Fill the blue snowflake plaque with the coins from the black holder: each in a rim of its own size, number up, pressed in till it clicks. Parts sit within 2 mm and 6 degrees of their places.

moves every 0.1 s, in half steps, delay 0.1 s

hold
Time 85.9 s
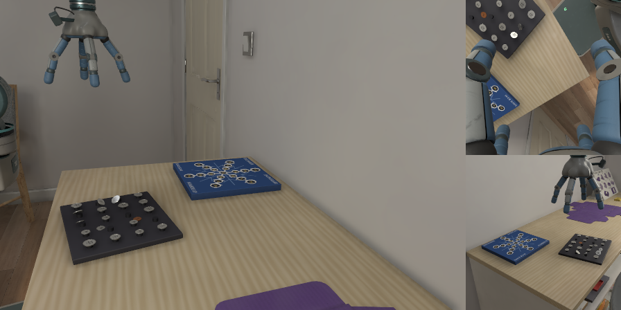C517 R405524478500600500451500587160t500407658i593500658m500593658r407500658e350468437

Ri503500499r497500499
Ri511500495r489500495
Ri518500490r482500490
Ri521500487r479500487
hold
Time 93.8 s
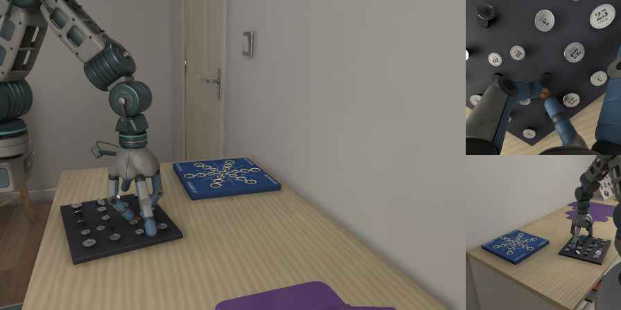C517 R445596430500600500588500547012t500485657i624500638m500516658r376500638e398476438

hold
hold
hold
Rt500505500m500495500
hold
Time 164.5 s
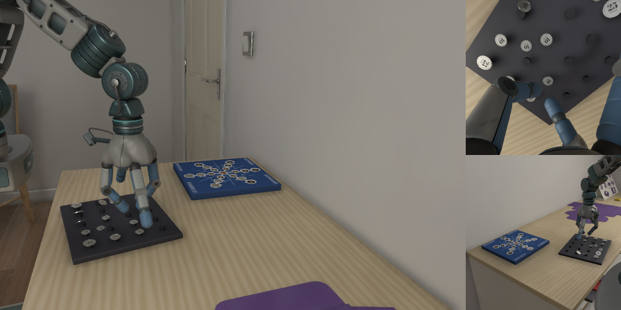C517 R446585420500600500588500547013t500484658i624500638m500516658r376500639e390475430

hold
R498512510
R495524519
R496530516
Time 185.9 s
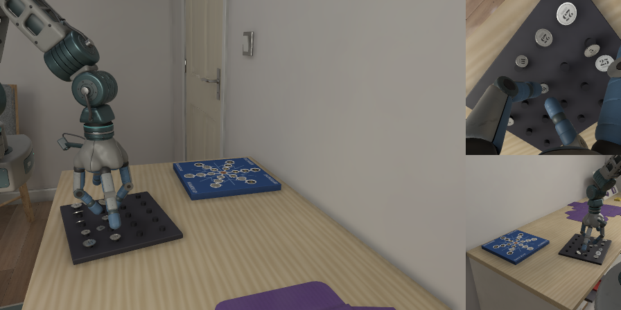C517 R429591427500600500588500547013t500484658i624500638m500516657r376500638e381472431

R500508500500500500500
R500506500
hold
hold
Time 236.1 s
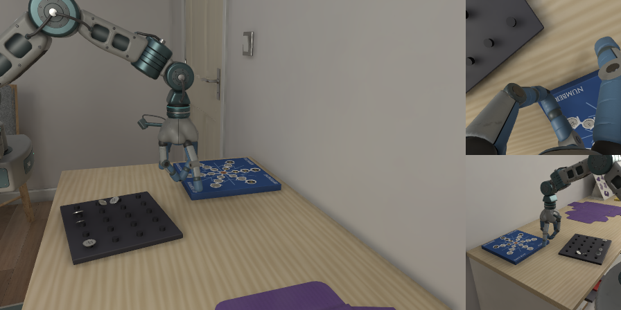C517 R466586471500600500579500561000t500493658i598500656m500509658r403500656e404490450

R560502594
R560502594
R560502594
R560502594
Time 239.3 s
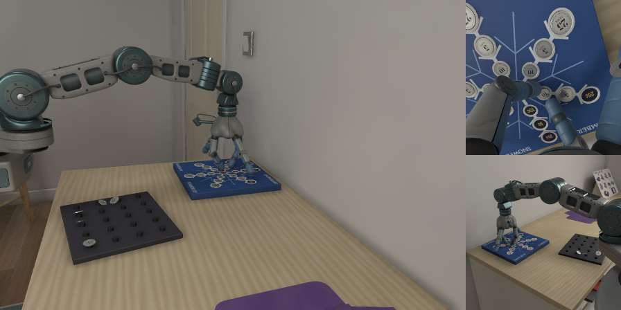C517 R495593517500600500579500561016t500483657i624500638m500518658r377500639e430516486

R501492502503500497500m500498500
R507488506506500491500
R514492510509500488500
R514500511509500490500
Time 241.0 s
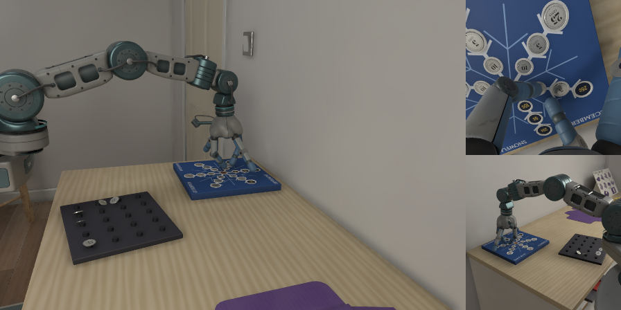C517 R496592518508600506578490562016t500481659i624500638m500516658r376500638e428513482

R459476420500500502500t500505498
R449490404t500507497
R446496399497500503500t500505497e454464425
R446498399
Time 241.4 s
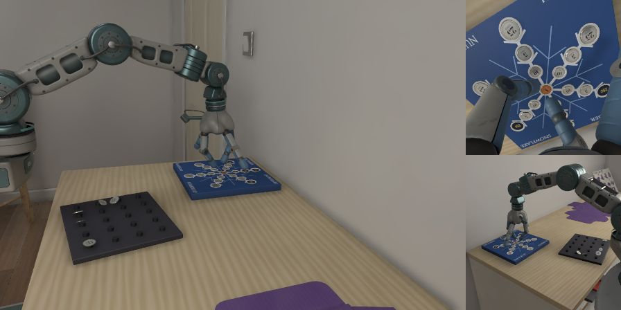C517 R488586503508600506578490562016t500482659i624500638m500516658r376500638e420502469

R446500399
R446498399499500504500
R446498399
R446498399497500503500
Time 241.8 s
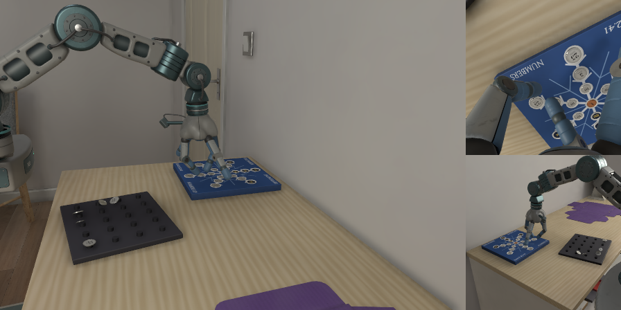C517 R475586479506600504578492562014t500484657i624500638m500516658r376500638e407493451

R446498399497500503500
R447498401
R445500401499500504500
R446500399499502504500e453488446
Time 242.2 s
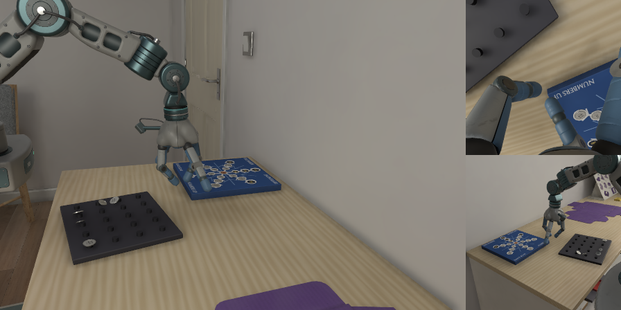C517 R465586460505600503578494562014t500484657i624500638m500516658r376500638e399488442

R446498399497502503500
R446498399497500503500
R447498401
R447500401499500504500
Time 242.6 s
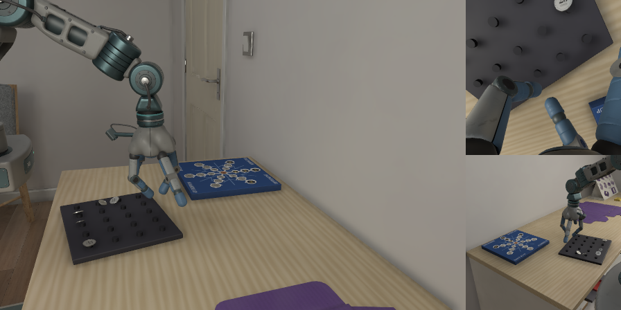C517 R451586436503600502578496562014t500484657i624500638m500516658r376500638e386484429

R446498399
R446500399497500503500
R446498399
R450498408497500503500
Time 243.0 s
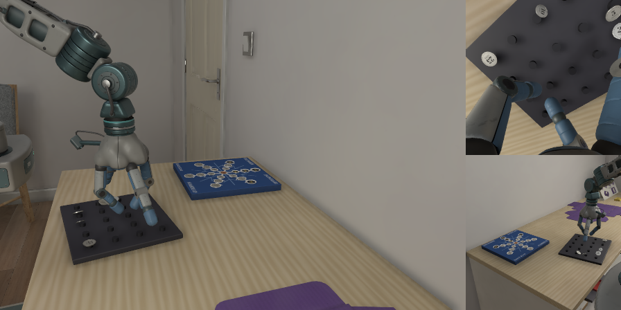C517 R440585414502600501578498562014t500484657i624500638m500516658r376500638e377481420

R459498422
R471500442
R479500460e483504484
R487500478498502501500e489504493
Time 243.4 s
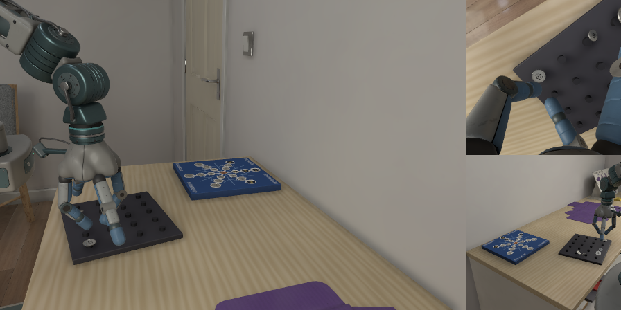C517 R432585399501600500578499562014t500484657i624500638m500516658r376500638e372481414

hold
hold
hold
R500500500
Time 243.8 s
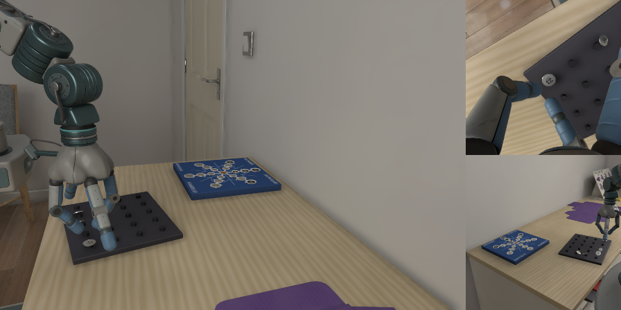C517 R431585397500600500579500562014t500484657i624500638m500516658r376500638e372481414

R497506505
R492518515
R492528517
R496530509
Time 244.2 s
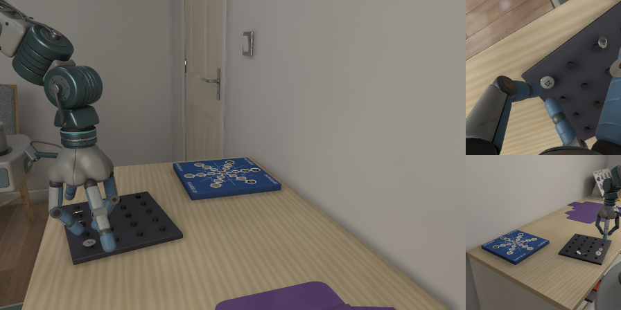C517 R430588399500600499579500562014t500484657i624500638m500516658r376500638e373482415

R498526501
R500518500
R500512500
R500508500
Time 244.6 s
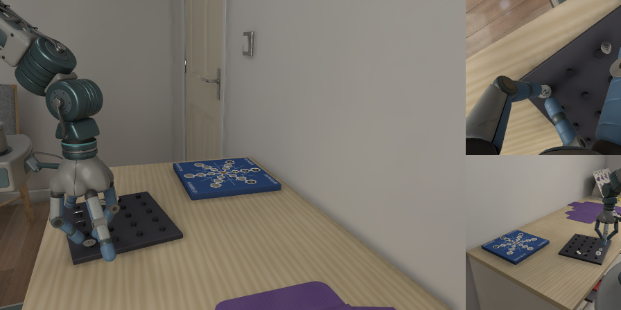C517 R429593400500600499579500562014t500484657i624500638m500516658r376500638e374483415

hold
hold
hold
Rt500505500m500495500
hold
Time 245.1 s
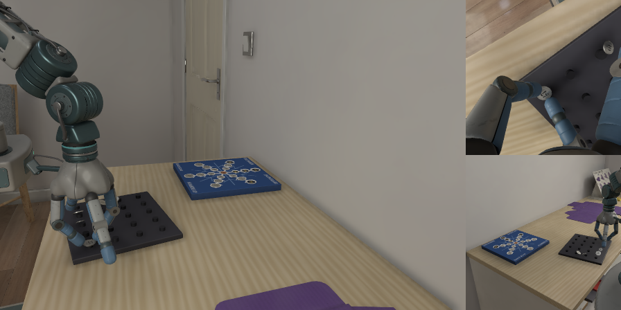C517 R429593400500600499579500562012t500484657i624500638m500516658r376500638e375483415

Rt500505500m500495500
Rt500505500m500494500
Rt500505500m500495500
Rt500502498i499500500m500495497
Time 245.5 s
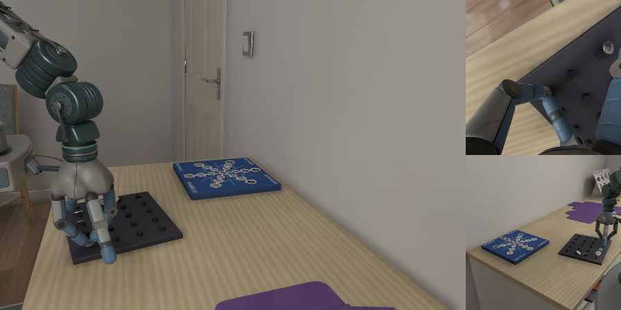C517 R429593400500600499579500562004t500489659i624500638m500512659r376500638e375483415

Rt500505496i495500504m500491494r503500502
Rt500508494i493500506m500487491r507500506
Ri493500505
Ri493500505r507500505
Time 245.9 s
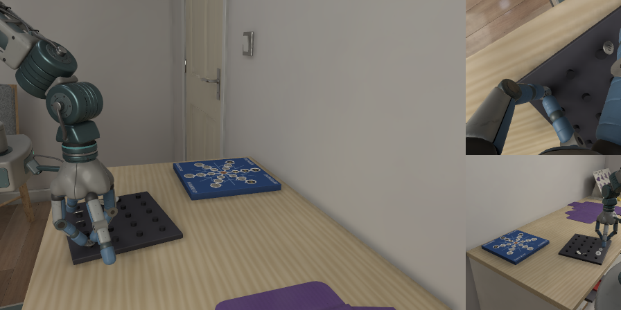C517 R429593400500600499579500562004t500489657i618500643m500512658r381500642e375483415

Rt500508496i493500505r507500505
Ri493500505r507500505
Ri493500504r507500505
R500492500i493500504r507500505
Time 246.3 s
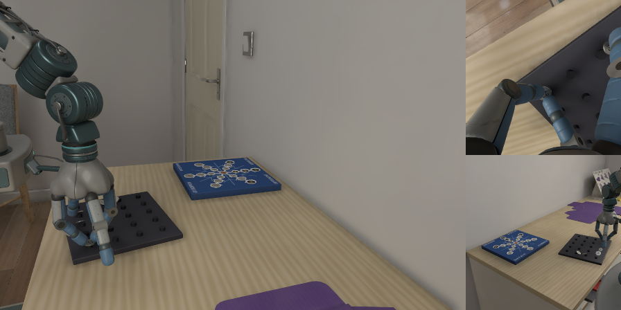C517 R429593400500600499579500562004t500489657i610500648m500512658r389500648e375483415

R500478500i494500504r507500504
R510470511502502500500r507500504
R526468529502504499500i496500503r507500504
R546476550500506498500i494500503r507500504
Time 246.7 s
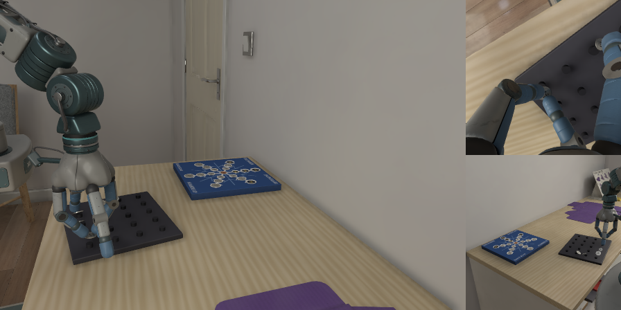C517 R432588402501600500580499560004t500489657i604500652m500512658r397500653e374481416

R564488567500508498500i493500504r506500503
R574498577502508499500e551518528
R575502581502508499500e550520532
R573500581503508497500e552520533
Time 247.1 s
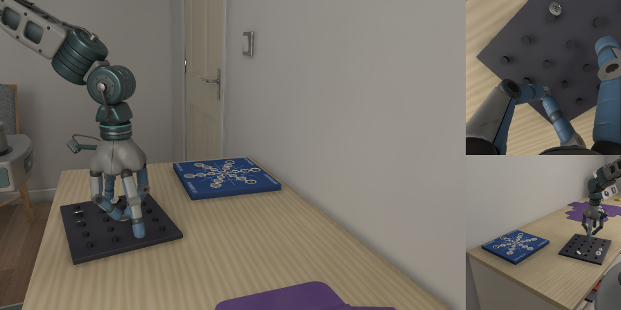C517 R446587418501600501583498555004t500489657i598500656m500512658r402500656e384484422

R575500581501508496500
R576500580501508496500
R576500580501508496500
R573500581503508497500
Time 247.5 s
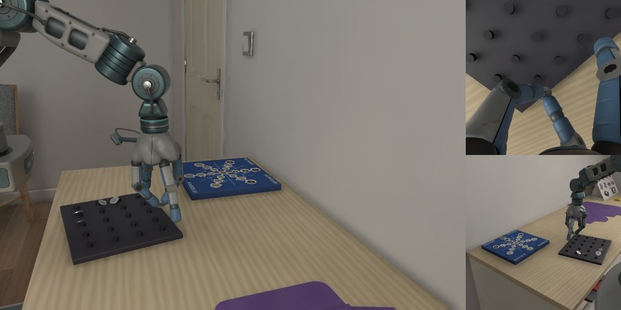C517 R460586433503600502586496551004t500489657i597500656m500512658r403500656e393487428

R573500581503508497500
R576500580501508496500e555534544
R576500580501508496500
R573500581501508496500
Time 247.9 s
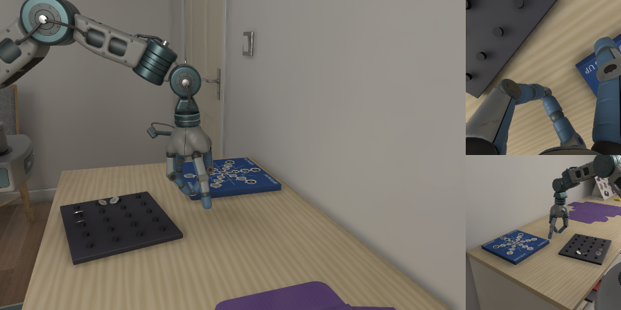C517 R477586450505600503589494545004t500489657i597500656m500512658r403500656e406493438

R573500581501508496500
R575500581501508496500
R576500580501508496500
R576502580501508496500
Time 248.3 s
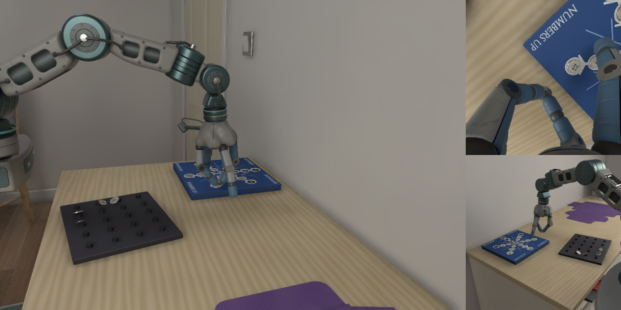C517 R495586469507600503592492539004t500489657i597500656m500512658r403500656e422503452

R573502581501508494500e557556565
R568504576501508494500
R557506563501508496500
R544508547501508496500
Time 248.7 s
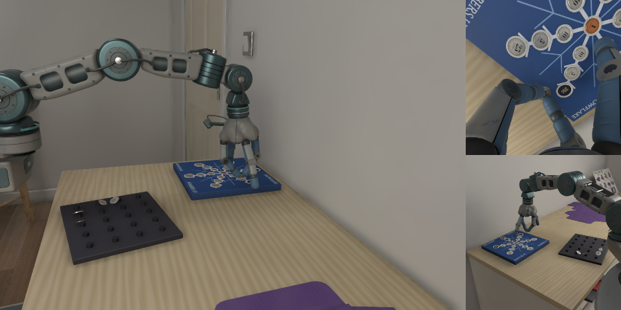C517 R508587484509600504594490534004t500489657i597500656m500512658r403500656e431512463

R530508530
R517504514
R509502506
R503500503499500498500
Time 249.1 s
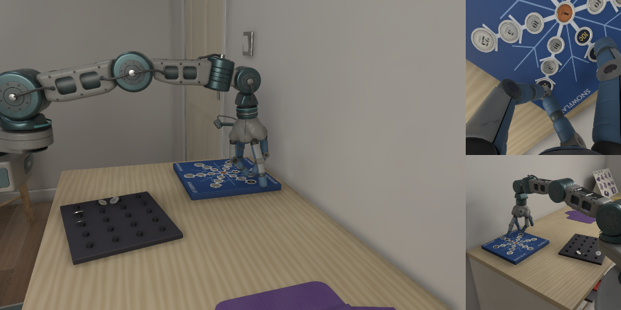C517 R513588489510599504594489531004t500489657i597500656m500512658r403500656e436519471

hold
hold
hold
R500510500
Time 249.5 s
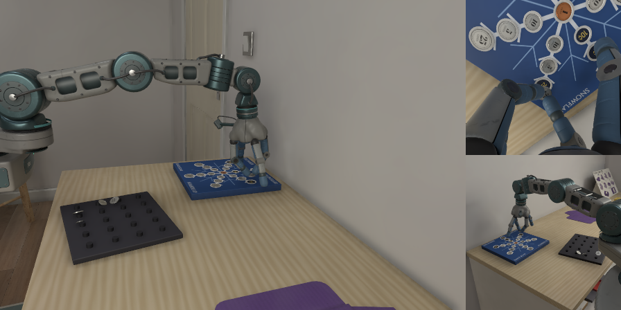C517 R513588489511599503594489531004t500489657i597500656m500512658r403500656e436519472

R498520500
R498520501
R500514502
R500510500
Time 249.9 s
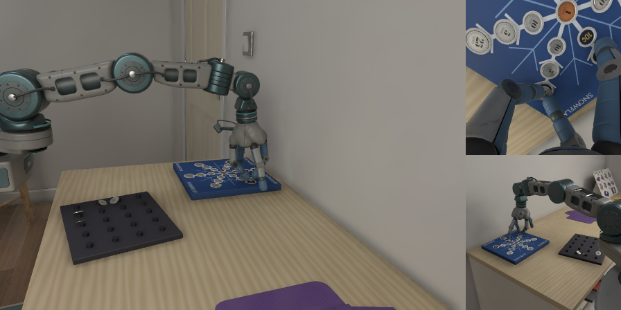C517 R513592490511599503594489531004t500489657i597500656m500512658r403500656e436520471

R500508498
hold
hold
R500500500
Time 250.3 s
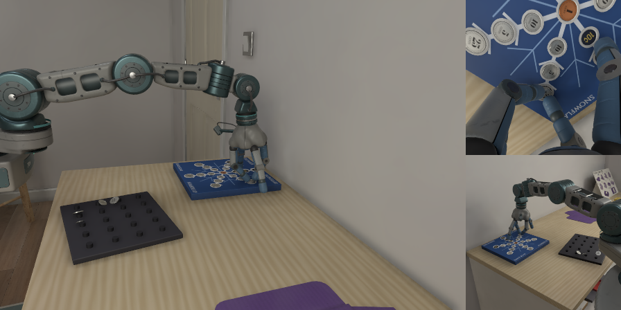C517 R513593489511599503594488531004t500489657i597500656m500513658r403500656e436521471

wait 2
Rt500507496
Rt500504497i507500496m500490494r493500496
Rt500499499i518500489m500498497r485500491
Rt500495500i518500489m500503499r476500484
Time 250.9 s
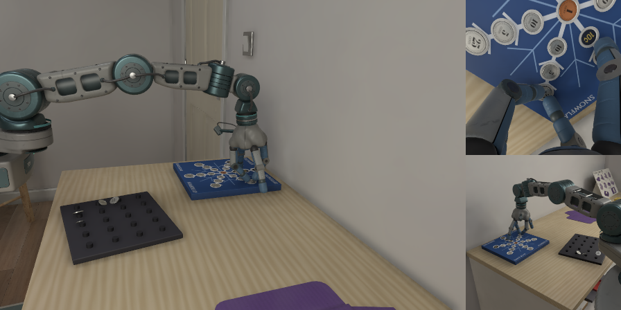C517 R513593489511599503594489531005t500489657i600500655m500513658r400500654e436521472

Rt500495501i514500491r481500487
Ri512500491m500504501r486500490
Ri510500492m500502501
R502494500502500499500
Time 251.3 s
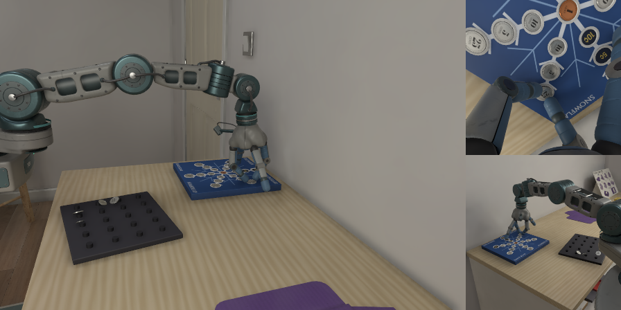C517 R513593489511599503594489531012t500485657i617500644m500515657r379500641e436521471

R505488503503500497500r499500499
R514490503501502494500
R521498507502500492500
R515506506501500494500
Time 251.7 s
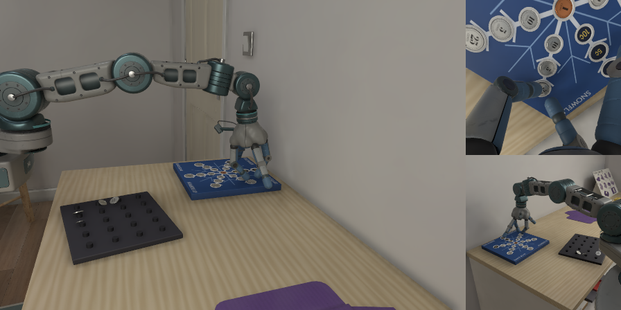C517 R515591490514599504594485530013t500484657i624500638m500516658r376500638e436521471

R506512501
R494520499
R488528497e493504488
R492526498
